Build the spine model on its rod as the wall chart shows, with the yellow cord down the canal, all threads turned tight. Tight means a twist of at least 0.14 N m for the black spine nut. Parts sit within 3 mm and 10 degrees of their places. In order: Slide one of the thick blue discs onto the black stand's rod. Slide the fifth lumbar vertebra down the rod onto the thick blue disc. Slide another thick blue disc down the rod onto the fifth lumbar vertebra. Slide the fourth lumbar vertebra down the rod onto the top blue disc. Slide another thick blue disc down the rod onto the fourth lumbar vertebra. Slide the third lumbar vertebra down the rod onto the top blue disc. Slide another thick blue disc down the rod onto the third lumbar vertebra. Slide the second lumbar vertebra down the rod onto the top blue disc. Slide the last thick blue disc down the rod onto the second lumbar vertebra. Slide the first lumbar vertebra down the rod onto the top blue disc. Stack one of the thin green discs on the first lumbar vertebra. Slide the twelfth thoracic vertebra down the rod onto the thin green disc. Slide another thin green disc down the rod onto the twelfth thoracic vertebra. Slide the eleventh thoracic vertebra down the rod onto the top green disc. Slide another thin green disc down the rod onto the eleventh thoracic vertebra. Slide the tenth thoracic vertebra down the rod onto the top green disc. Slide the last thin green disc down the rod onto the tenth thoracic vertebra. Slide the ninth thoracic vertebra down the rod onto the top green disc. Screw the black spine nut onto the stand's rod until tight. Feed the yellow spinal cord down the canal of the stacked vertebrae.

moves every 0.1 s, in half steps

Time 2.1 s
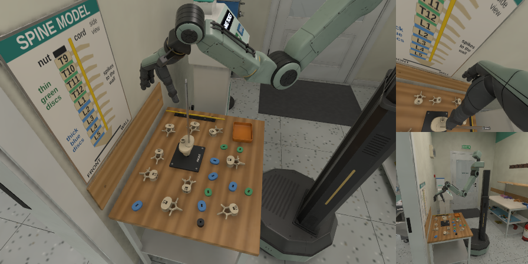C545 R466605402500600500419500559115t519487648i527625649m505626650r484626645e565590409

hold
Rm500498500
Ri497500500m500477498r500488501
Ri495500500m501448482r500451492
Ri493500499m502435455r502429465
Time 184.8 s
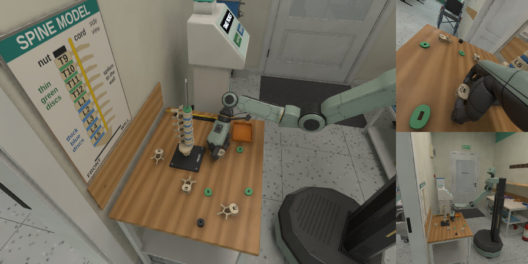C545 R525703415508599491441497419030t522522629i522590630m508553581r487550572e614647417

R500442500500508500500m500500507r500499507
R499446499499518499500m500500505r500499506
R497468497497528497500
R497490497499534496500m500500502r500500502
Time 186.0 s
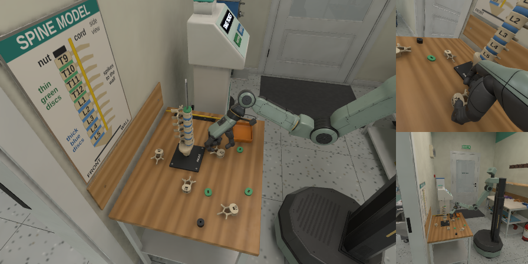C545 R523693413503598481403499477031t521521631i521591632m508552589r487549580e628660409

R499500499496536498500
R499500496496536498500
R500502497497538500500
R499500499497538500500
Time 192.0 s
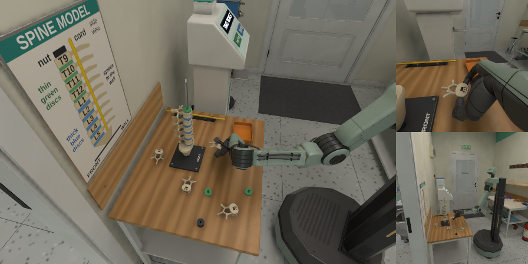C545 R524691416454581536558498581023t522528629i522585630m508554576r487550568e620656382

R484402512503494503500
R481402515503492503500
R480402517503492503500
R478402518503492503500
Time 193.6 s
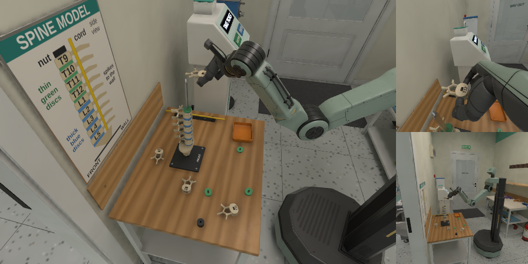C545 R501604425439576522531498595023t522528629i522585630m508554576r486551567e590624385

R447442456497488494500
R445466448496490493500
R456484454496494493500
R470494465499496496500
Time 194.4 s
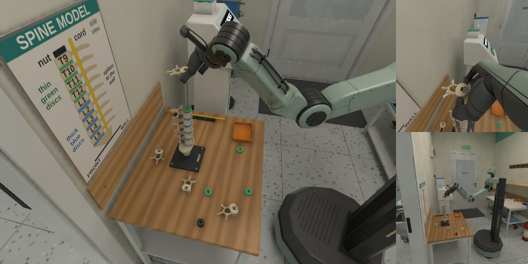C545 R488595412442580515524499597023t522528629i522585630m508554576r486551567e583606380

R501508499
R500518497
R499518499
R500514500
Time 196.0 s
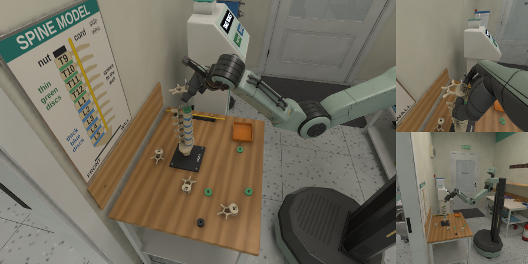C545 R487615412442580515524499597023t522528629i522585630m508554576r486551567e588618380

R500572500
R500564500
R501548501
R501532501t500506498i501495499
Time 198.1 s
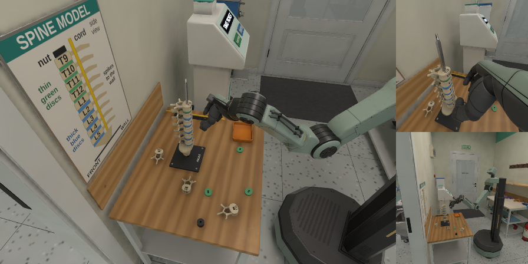C545 R503638399443581511517499599025t522526629i522586630m508553589r487549579e603640376

R518580444500490494500i500501500
R515582444497488494500
R517582445497488494500
R515582447499488496500
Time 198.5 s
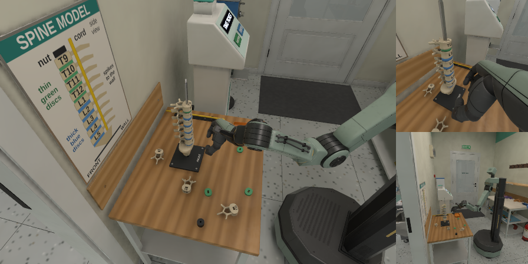C545 R507656386446584505508499600025t522526629i522587630m508553589r487549580e612648373

R514582448499488496500
R512580447499488496500
R512580447499488496500
R514582448500488494500
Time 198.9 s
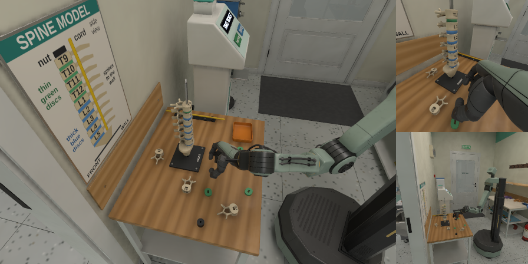C545 R510675374448586500499499600025t522526629i522587630m508553589r487549580e620654371

R514582448500488494500
R514576451499488496500
R512570455499488496500
R509554466497492497500
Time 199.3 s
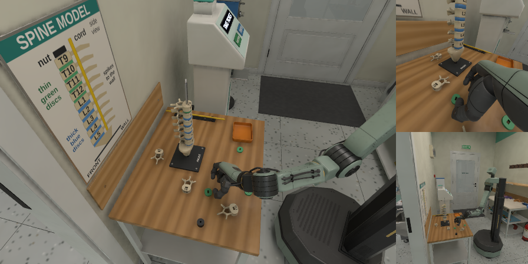C545 R513691363452587496491500600025t522526629i522587630m508553589r487549580e625657368

R506536477499494499500
R503518489
hold
hold
hold
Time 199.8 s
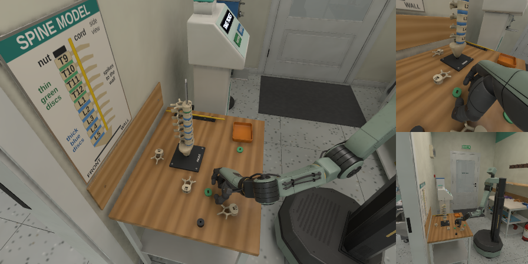C545 R513695361452588495489500599025t522526629i522587630m508553589r487549580e626657368

R488510511
R474524519500498500500
R473536521500496500500
R477540516
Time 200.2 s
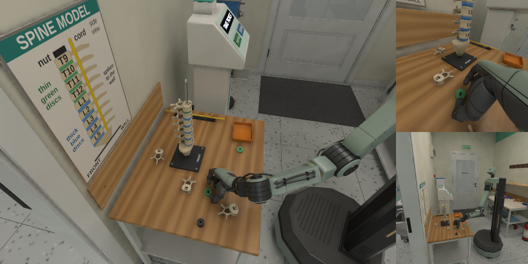C545 R509701365453588494487500599025t522526629i522587630m508553589r487549580e624656369

R487536510
R497530503t500502500i500499500
R501520499t500505500i500495500
R501508499t500509500i501492500
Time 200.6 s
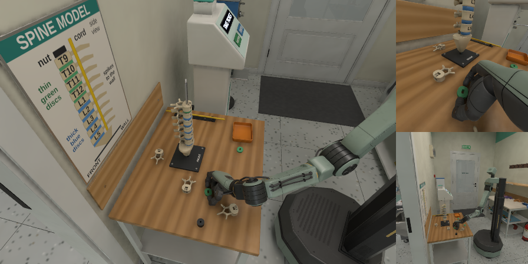C545 R507706365452588494487500599021t523528629i522584630m508553589r487549580e623655369

Rt500508500
Rt500501499i500499499m500500499r500500499
Rm500500496r500500496
hold
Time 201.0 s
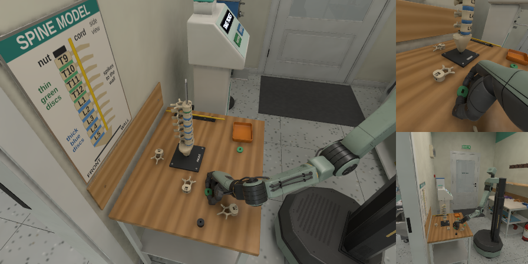C545 R507707365452588494487500599019t523530628i523583630m508553587r487549577e623656369

Rt499501500i500498500m500500496r500500496
Rm500500496r500500497
Rr500501497
hold
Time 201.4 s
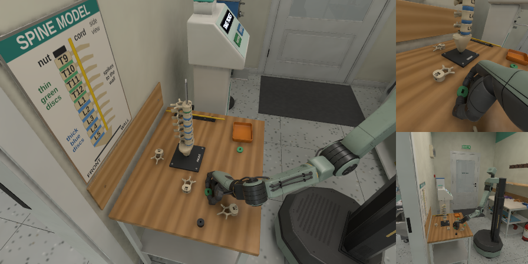C545 R507707365452588494487500599018t523530628i523582630m508553583r487549573e623656369

R500500500t499502500
R500490500t500502500
R500476500
R500456500i500498499
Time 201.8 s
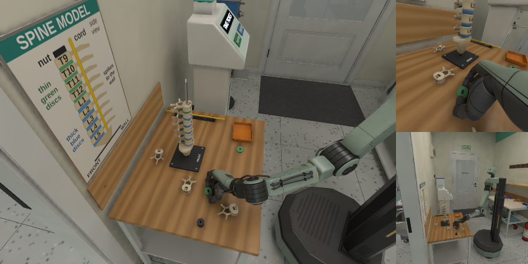C545 R508703365452588494487500599018t522531629i523582630m508553582r487550573e623656369

R499436501t500502499
R496416507
R494400514500502503500i500498500
R491396522500506506500
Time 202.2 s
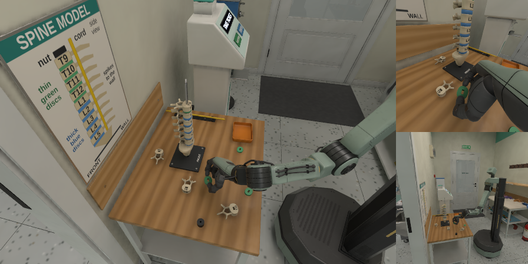C545 R507683367451587494488500599017t522531629i523582630m508553582r487550573e622655370

R488398531500506506500
R486400538500506506500t500503499
R486402541501508507500i500497499m500500499
R486402541501508507500r500500499
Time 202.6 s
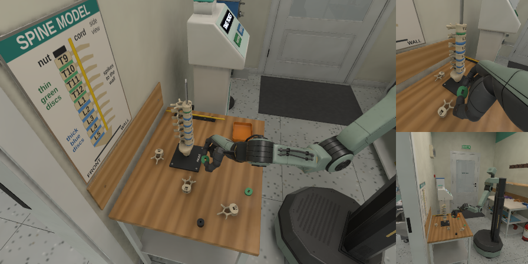C545 R504661376446584497494499600017t522531629i523582630m508553582r487550573e616651371

R486404544501508507500t501503499m500500498
R488404545501508507500
R488404545503508509500i500498500
R489406544503508509500t500502500m500500501
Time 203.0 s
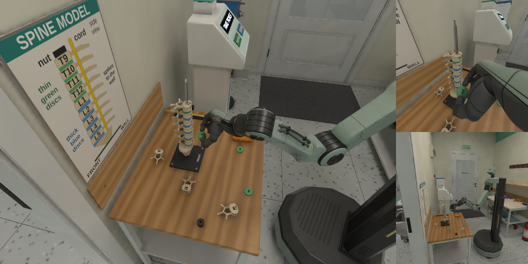C545 R501639386441581501499498600017t523531629i523582630m508553580r487550572e608644372

R491404545501508507500r500500501
R489404546501508507500
R489404546501508507500
R489406546500508506500
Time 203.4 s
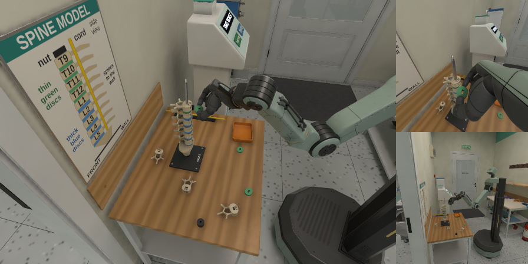C545 R498617397437578505506498600017t522531629i523581631m508553581r487550573e600635375

R486406546500510503500
R481408549499512496500
R475414549496514490500
R469440540492514486500
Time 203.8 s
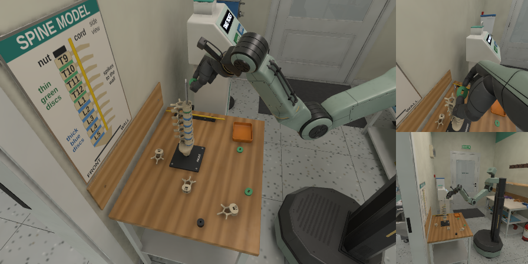C545 R493598407442581509515500599017t522531629i523581631m508553582r487550573e588618378

R465468530490512481500
R470486523490510481500
R477496514492508486500
R487502507495504491500t500504499i500497499
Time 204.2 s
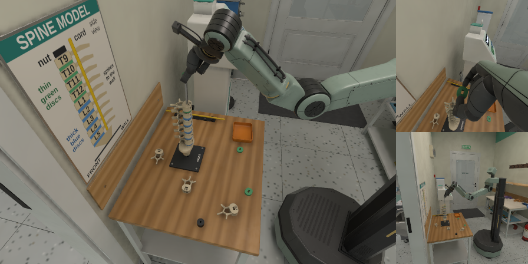C545 R488596412453588507523504597017t522531629i523581631m508553582r487550573e580599382

R494500503r500500499
Rm500500499
Rt500503499m501500500
Rr500500501
R500504500t501503499m500500501
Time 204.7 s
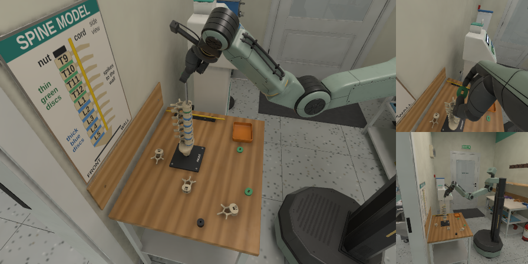C545 R487596412454588507523505597017t522531629i523581631m509553581r487550572e580597383

R501512501497500500500
R501516501
R501516501
R500510500
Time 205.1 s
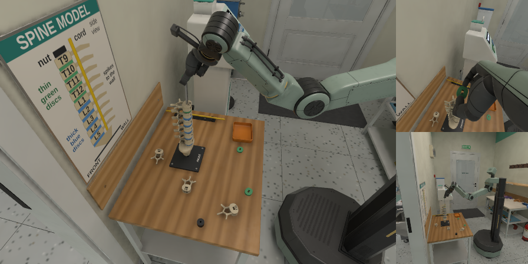C545 R488599412454588506523506597017t523531629i523581631m508553582r487550573e580599383

hold
hold
hold
R500502500
R500510500
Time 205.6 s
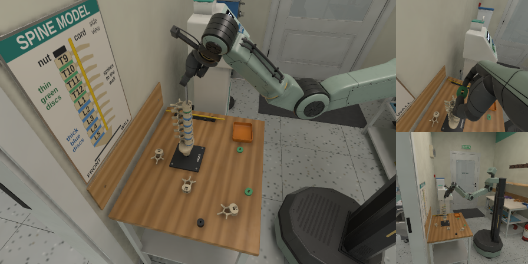C545 R487600412454588506523506597017t523531629i523581631m508553582r487550573e580599383

R500520500
R500524500
R501528501
R501542501
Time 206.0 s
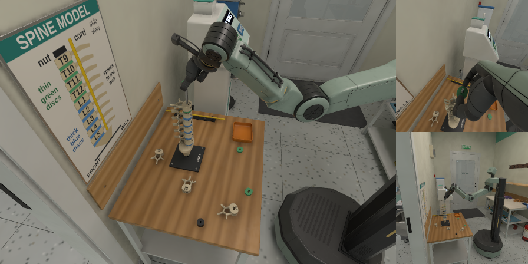C545 R488605412454588506523506597017t523531629i523581631m508553582r487550573e582603383

R500558500
R500570500
R500570500
R500554500
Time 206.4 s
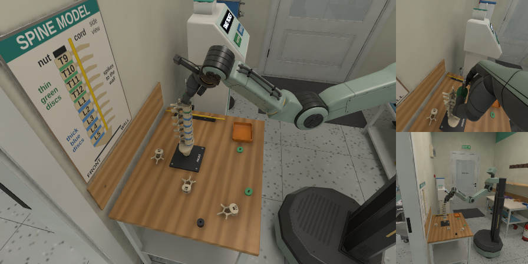C545 R488619412454588506523506597017t523531629i523581631m508553582r487550573e585612383

R500536500t500502499i500498499
R500520500t500501500i500499500
R500510500t500499500i500501500
hold
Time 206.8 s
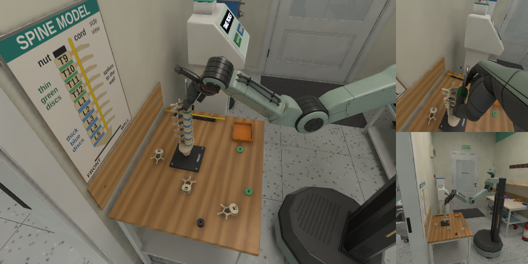C545 R488625412454588506523506597017t523531629i523581631m508553582r487550573e586615384

Rt500499500i500501500
Rt500498500i500501500
Rt500497500i499502500
hold
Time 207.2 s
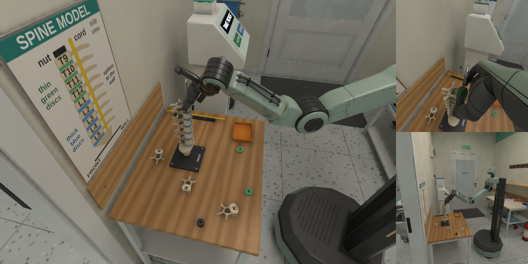C545 R488625412454588506523506597020t523529629i523583631m508553582r487550573e586616384

Rt500499500i500502500m500500502r500500501
R503498500m500500504r500499504
R521490496m500500506r500499505
R540484490500498500500t500499500i500501500r500499505
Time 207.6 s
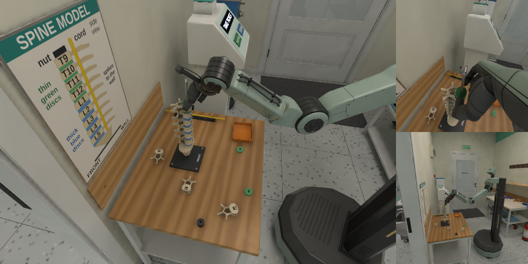C545 R489624412454588506523506597022t523528629i523585631m508553586r487549576e587617383

R551502476503494506500t499495500i499505500m500500503
R555526459504490510500m500500502
R548554446507488510500
R537572437507486510500
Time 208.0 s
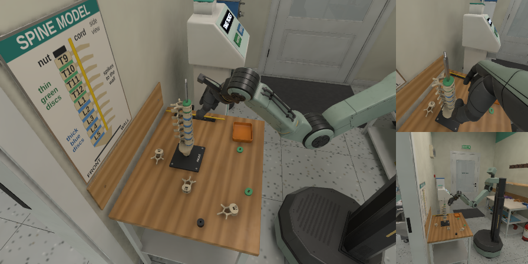C545 R500629403448585505516504599029t522523629i522590631m508553589r487548579e597633379

R535580433504486507500r500500501
R538576433504486504500
R541574433503488503500
R542572432501488501500
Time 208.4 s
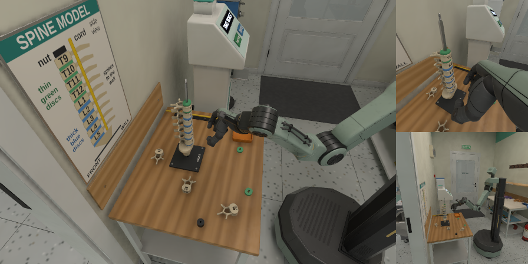C545 R508646388443582502505501600029t522523629i522590631m508553589r487548580e612648374

R541572430501488501500
R540572432501488501500
R544570433501488501500
R544570433501488501500
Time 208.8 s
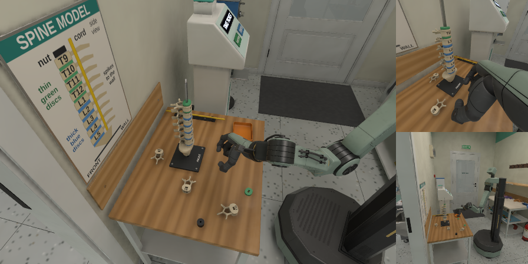C545 R518662372442582498496500600029t522523629i522590631m508553589r487548580e627658370

R544570433500488500500
R544570433500488500500
R545570432500486500500
R544568433500486500500
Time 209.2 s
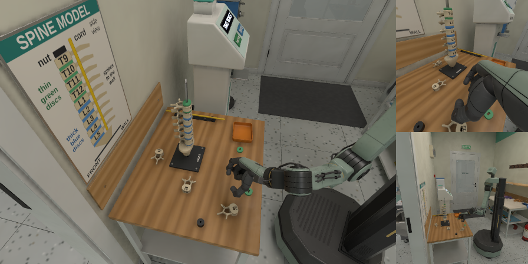C545 R528677357442581493486499599030t522523629i522590631m508553589r487548580e639664369

R542564437501488501500
R541560441503490500500
R532548455500492500500
R522532471499494499500
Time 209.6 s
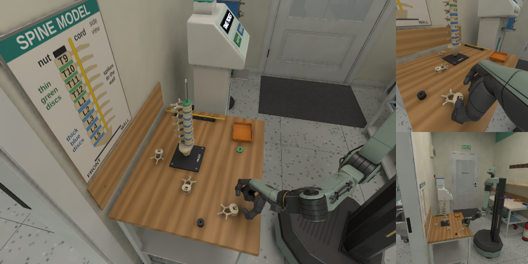C545 R536690344442581490479497598030t522523629i522590631m508553589r487548580e648668369

R510516485499496499500
hold
R500500500
hold
R499500501
